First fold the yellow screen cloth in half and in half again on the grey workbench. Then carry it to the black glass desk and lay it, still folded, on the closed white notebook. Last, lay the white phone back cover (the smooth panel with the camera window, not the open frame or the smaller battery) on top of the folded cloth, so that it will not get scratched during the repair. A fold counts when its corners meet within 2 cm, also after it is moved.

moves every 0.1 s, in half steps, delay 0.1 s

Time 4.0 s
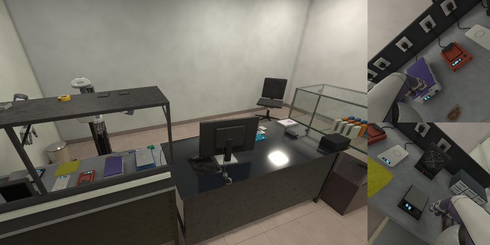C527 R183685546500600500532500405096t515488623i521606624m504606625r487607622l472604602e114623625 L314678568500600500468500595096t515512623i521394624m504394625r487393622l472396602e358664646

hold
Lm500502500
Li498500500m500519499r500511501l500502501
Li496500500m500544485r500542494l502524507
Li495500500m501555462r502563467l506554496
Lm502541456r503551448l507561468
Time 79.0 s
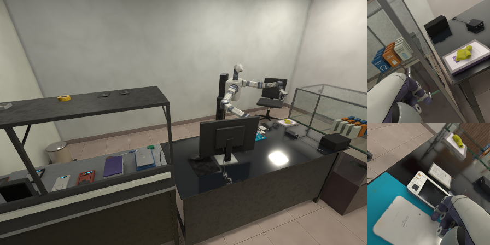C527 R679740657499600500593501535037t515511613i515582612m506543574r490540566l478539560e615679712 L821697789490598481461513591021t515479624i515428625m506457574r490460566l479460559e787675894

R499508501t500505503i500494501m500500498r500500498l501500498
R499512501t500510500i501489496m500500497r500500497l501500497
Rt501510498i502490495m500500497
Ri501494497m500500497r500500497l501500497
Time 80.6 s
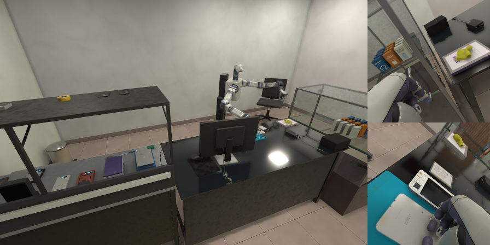C527 R679742657499600500594501535000t518535606i518557608m506543575r490540566l479539560e615680712 L821697789490598481461513591021t515479624i515428625m506457574r490460566l479460559e787675894

Rt500502500i501495500
Rt500502500
R500504500t500503500
R500508500t500504500
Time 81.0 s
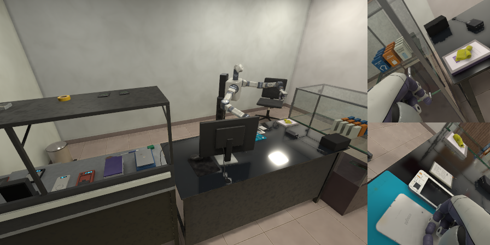C527 R679742657499600500594501535000t518538607i520552608m506543575r490540566l479539560e615680712 L821697789490598481461513591021t515479624i515428625m506457574r490460566l479460559e787675894

Rt500505499
Rt500501499i500499500
Rt501504497i501496498m500500498r500500499l500500499
Rt501507496i501493496m500500497r500500497l501500497
R500502500t501508496i501492496r500500498l501500498
R500498500t501504500i500496500
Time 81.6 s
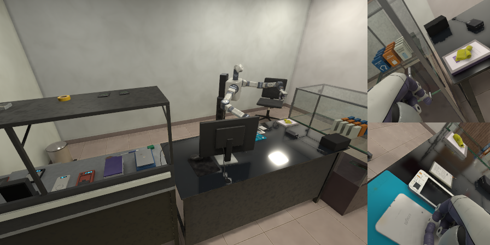C527 R679742657500600500594500535000t518540606i520551607m506544573r490540565l479539559e615680712 L821697789490598481461513591021t515479624i515428625m506457574r490460566l479460559e787675894

R499496499500498500500t499491509i497512510m500500501r500500501l500500501
R500494500t497475515i496530515m500500502r500500502l500500502
R500494500500498500500t497467513i496536513
R499502501t496467508i497537508
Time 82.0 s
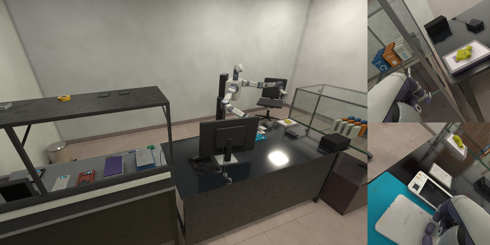C527 R679740657500600500593500536002t517534613i518557614m506543573r490540565l479539558e615679712 L821697790490598481461514591021t515479624i515428625m506457574r490460566l479460559e787675894

R497510500t497471502i498532502m500500501
R500512500t499483501i499525500
R501510501t500499501i499513500
R501504501t502505501i500496501
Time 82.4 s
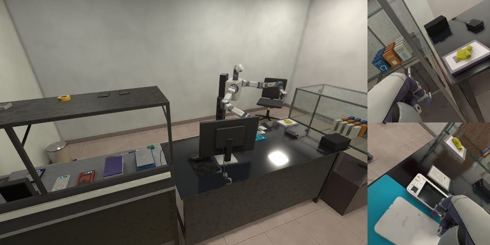C527 R679738657500600500593500537057t513499621i515598622m506543574r490540566l479539559e615679712 L821697789490598481461513591021t515479624i515428625m506457574r490460566l479460559e787675894

R500502500t502507500i500488501
R500500500t502507500i501489501
R501500501t502505499i501490500
R501498501t499502500i501493500
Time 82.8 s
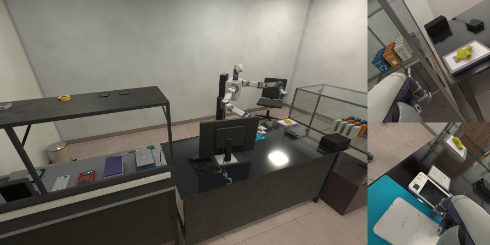C527 R679738657499600500593501537049t515504622i515593623m506543574r490540566l479539559e615679712 L821697789490598481461513591021t515479624i515428625m506457574r490460566l479460559e787675894

Rt499500500i500495500
R500498500t499498500i500499500
R500498500t499499500i500502500
R500496500
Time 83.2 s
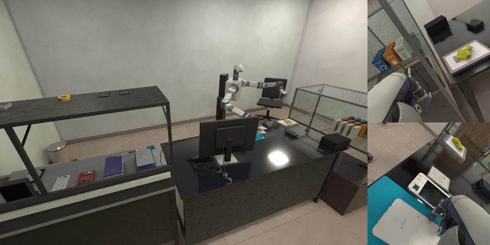C527 R679738657500600500593500537044t514506622i515586623m506543574r490540566l479539559e615679712 L821697789490598481461513591021t515479624i515428625m506457574r490460566l479460559e787675894

Rt500499500
Rt501500500
R501498499
hold
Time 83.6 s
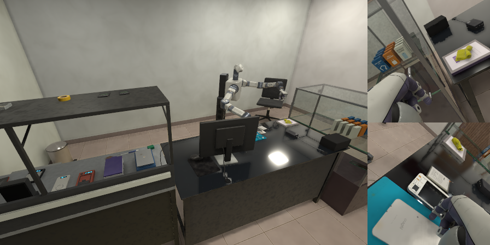C527 R679737657499600500593500537046t514505622i515588623m506543574r490540566l479539559e615678712 L821697789490598481461513591021t515479624i515428625m506457574r490460566l479460559e787675894

hold
hold
R499502501t500499501i500502502
R500504503501500499500t502498502
Rt501498502i500501502
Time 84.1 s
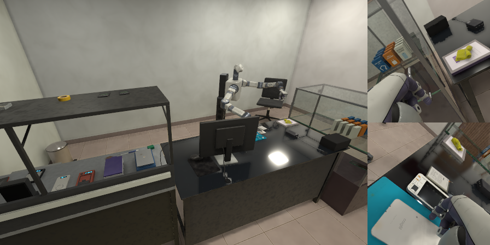C527 R679737657500600500593500537046t515505622i515589623m506543574r490540566l479539559e615678712 L821697789490598481461513591021t515479624i515428625m506457574r490460566l479460559e787675894

Rt500499501
hold
hold
R500504500
R500510500
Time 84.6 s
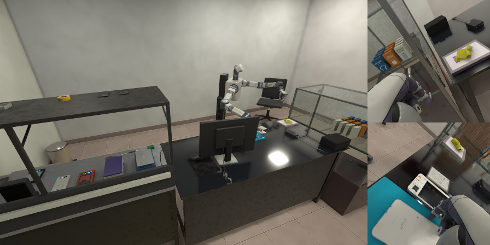C527 R679738658500600501593500537049t515503624i515590625m506543574r490540566l479539559e615679712 L821697789490598481461513591021t515479624i515428625m506457574r490460566l479460559e787675894

R500514500
R500518500
hold
hold
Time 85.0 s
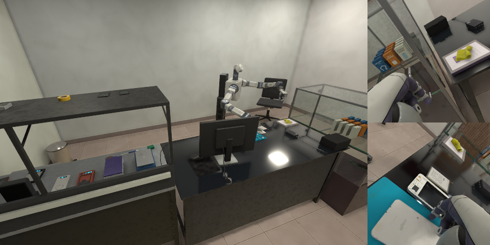C527 R680738658501600500593499537049t515502624i515589625m506543574r490540566l479539559e615679712 L821697790490598481461514591021t515479624i515428625m506457574r490460566l479460559e787675894

Rt499502501
Ri499502500
hold
Rt499503500
Rt500504500i500498500
Rt500509500i500491500m500500497r500501498l500500498
Rt500514500i501487500r500500497
Rt500513500i501488498m500500497l501500497
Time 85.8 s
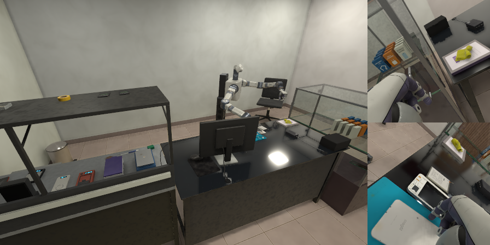C527 R680738658500600500593499537049t515502624i515589625m506543574r490540565l479539559e615679712 L821697790490598481461514591021t515479624i515428625m506457574r490460566l479460559e787675894

Rt500515500i501486497m500500497r500500497
Rt500507500i500496498m500500497r500500497l501501498
Ri500499498m500500497l500500498
R497516500t500508500i500499498m500500497r500501498l500500498
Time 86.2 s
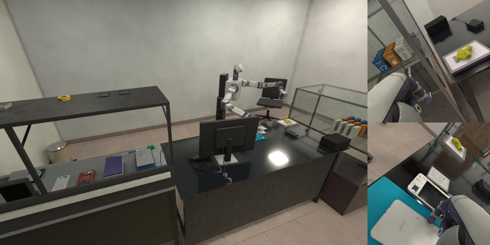C527 R680738658500600500593500537040t515507624i516579623m506544569r490540561l479540556e615679712 L821697790490598481461514591021t515479624i515428625m506457574r490460566l479460559e787675894

Rt500509500i500497499r500501498l500501498
Rt500510500i500495499m500501498
Rt500511500i500494499m500501498r500501498l500501498
Rt501512500i501493499m500501498
Rt501514500i501492499m500500498r500501498
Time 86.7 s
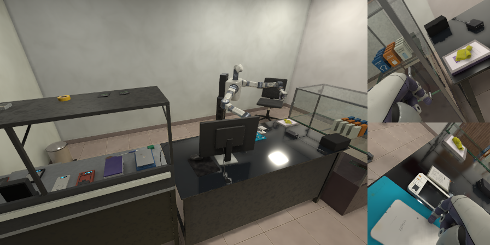C527 R680738658499600500593501537040t515508624i515580622m506545565r490541558l478541553e615679712 L821697790490598481461514591021t515479624i515428625m506457574r490460566l479460559e787675894

Rm500500498l500501499
R497518500r500501499
Rr500501499
Rt500511499
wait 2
R499516501501500499500
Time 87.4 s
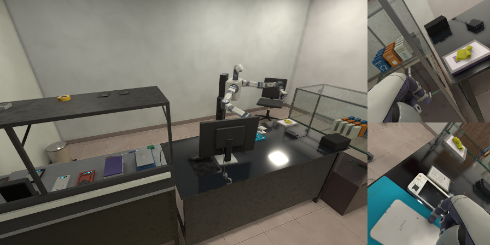C527 R680738657499600500593501537037t516510624i516580622m507545563r490543556l478542551e615679712 L821697790490598481461514591021t515479624i515428625m506457574r490460566l479460559e787675894

R499518501500500500500
R499518501500500500500
R499518501500500503500
hold
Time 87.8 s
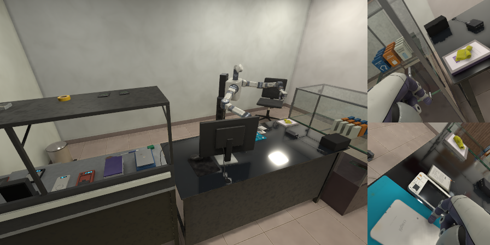C527 R680738658498600498593503537038t515510624i515580622m507545563r490543556l478542551e615678712 L821697790490598481461514591021t515479624i515428625m506457574r490460566l479460559e787675894

hold
R497516500i501493499
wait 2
R499502499
R497498500
R497492500
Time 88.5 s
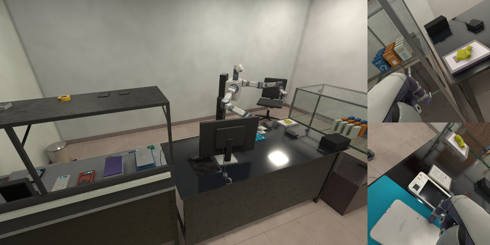C527 R680738658497600498593504537038t515510624i516580621m507545563r490543556l478542551e615678711 L821697790490598481461514591021t515479624i515428625m506457574r490460566l479460559e787675894

R499484501
R501478501
R503476500
R500478500
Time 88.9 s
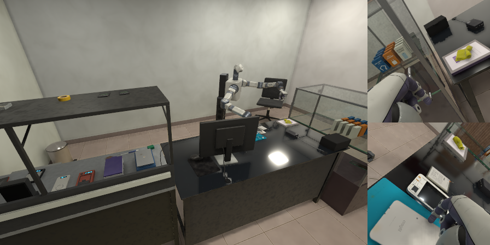C527 R680735658497600499593503537037t515510624i516580621m507545563r490543556l478542551e614677712 L821697789490598481461513591021t515479624i515428625m506457574r490460566l479460559e787675894

R499482499
R500488500
R500496500
hold
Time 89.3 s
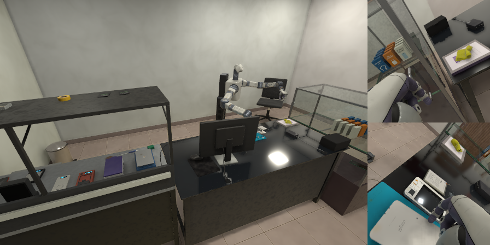C527 R680732658497600499593503537037t515511624i516580621m507545563r490543556l478542551e614677712 L821697789490598481461513591021t515479624i515428625m506457574r490460566l479460559e787675894

hold
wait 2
Re501516504
Re506534506
Re508546509
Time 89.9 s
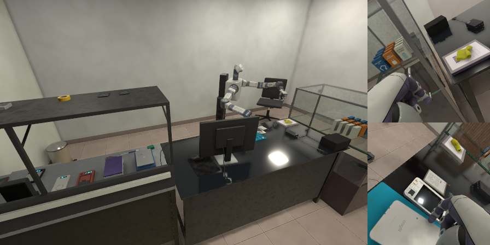C527 R679732658497600499593503537037t515511624i516580621m507545563r490543556l478542551e614677712 L821697789490598481461513591021t515479624i515428625m506457574r490460566l479460559e787675894

Re513548507
R500500500e517550509
Re520550509
R500488500t502510500i500491499e517534506
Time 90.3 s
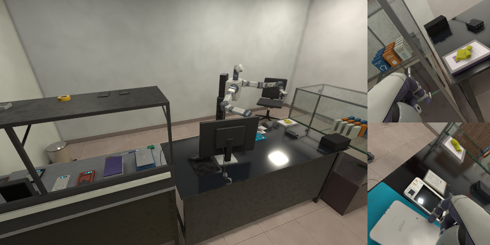C527 R680732658497600499593503537037t515511624i516580621m507545563r490543556l478542551e616687713 L821697789490598481461513591021t515479624i515428625m506457574r490460566l479460559e787675894

R501466501e508508500
R510440504
R524422510500502500500
R548424517500510500500
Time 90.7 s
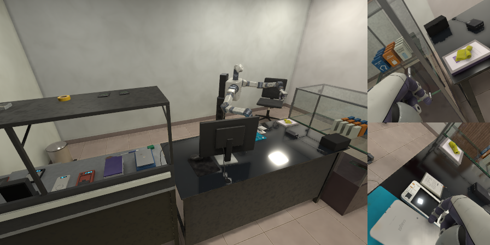C527 R680726658497600499593503537037t517511625i515580621m507545563r490543556l478542551e619690714 L821697789490598481461513591021t515479624i515428625m506457574r490460566l479460559e787675894

R573442526500520500500t499510499
R592466533500528500500
R600486536500532500500
R603496539500534500500e516492490
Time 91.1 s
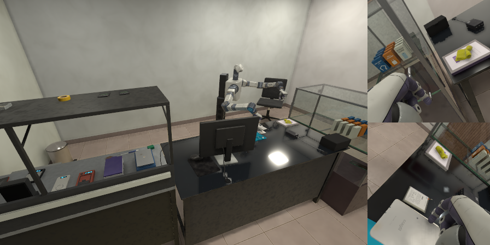C527 R693714663497600499597503526037t516511625i515580621m507545563r490543556l478542551e620686712 L821697789490598481461513591021t515479624i515428625m506457574r490460566l479460559e787675894

R606500539500534500500
R606498539500532497500
R606498539500534497500
R606500539500534497500
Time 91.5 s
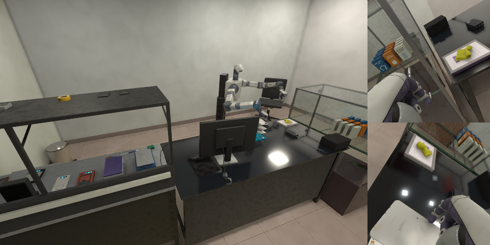C527 R713713670496600500600504504037t516511625i515580622m507545563r490543556l478542551e625685709 L821697789490598481461513591021t515479624i515428625m506457574r490460566l479460559e787675894

R604500538500534500500
R606500539500532500500
R606498539499532499500
R606498539499534499500
